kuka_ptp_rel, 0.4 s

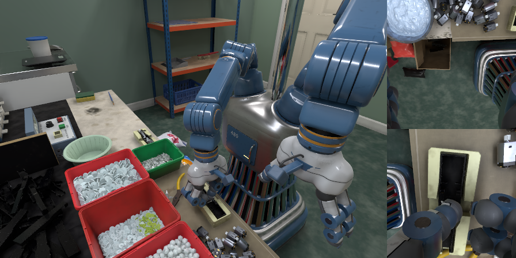R joints -44 84 -27 38 20 68 33, 532 237 53, -1 16 -99, 100 -4 -1, 6, tips 0 -1 114, 15 27 95, -15 28 95. L joints 18 30 -7 70 -16 73 70, 500 440 209, 0 0 -100, 0 -100 0, 115, tips 0 72 116, 15 -71 117, -15 -71 117. Torso joints 23. Camera 795 560 510, -47 -71 -52, -83 55 -1

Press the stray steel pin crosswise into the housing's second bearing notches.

R: PTP_REL {A1 1.69, A2 2.71, A3 0.32, A4 -4.44, A5 0.42, A6 2.19, A7 1.18}
R: GRIP(5.9)
L: PTP_REL {A1 0.02, A2 0.17, A3 0.00, A4 -0.22, A5 0.02, A6 0.08, A7 -0.03}
